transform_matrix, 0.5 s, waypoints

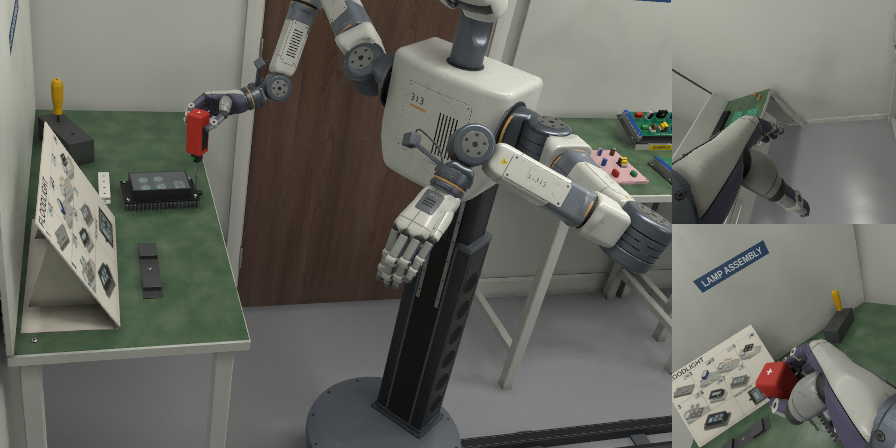R 281 -544 250, 88 23 -43, 26 -97 2, 36, tips 14 22 124, 21 73 125, 4 73 125, -12 72 122, -28 71 109. L 524 218 376, 0 0 -100, -100 0 0, 96, tips 15 12 123, 21 -106 124, 4 -106 125, -13 -107 122, -28 -104 102. Base. Camera 1523 749 1130, -70 -48 -53, -63 76 14
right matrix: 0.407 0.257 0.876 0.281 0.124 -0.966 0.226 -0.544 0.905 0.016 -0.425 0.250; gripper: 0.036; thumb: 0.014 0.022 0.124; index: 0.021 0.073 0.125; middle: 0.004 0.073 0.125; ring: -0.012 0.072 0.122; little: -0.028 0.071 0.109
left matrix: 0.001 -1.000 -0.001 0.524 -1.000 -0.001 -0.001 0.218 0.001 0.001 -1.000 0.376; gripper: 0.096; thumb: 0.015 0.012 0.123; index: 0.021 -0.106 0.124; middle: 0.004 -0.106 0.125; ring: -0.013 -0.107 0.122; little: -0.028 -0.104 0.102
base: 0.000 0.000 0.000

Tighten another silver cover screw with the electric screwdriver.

right matrix: 0.408 0.260 0.875 0.277 0.124 -0.966 0.229 -0.539 0.905 0.016 -0.426 0.238; gripper: 0.022; thumb: 0.018 0.055 0.113; index: 0.021 0.054 0.120; middle: 0.004 0.064 0.122; ring: -0.011 0.067 0.121
left matrix: 0.001 -1.000 -0.001 0.524 -1.000 -0.001 0.000 0.218 0.000 0.001 -1.000 0.375
base: 0.000 0.000 -0.001
